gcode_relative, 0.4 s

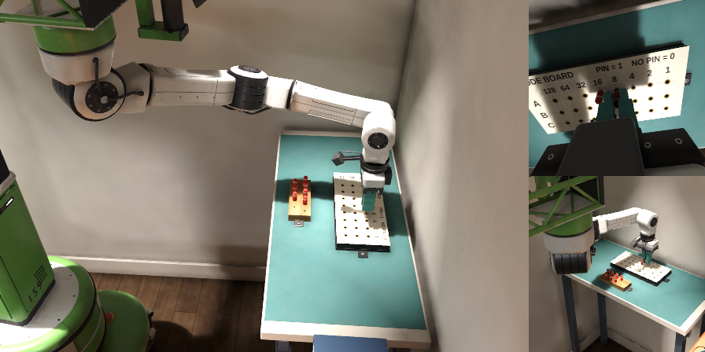R 905 217 880, 0 0 -100, 14 -99 0, 11. Base. Camera 861 -804 1778, -17 76 -63, 98 21 -1

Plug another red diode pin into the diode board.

G91 G1 X0.3 Y0.1 Z-13.0 A0.0 B0.0 C0.0 S0.0
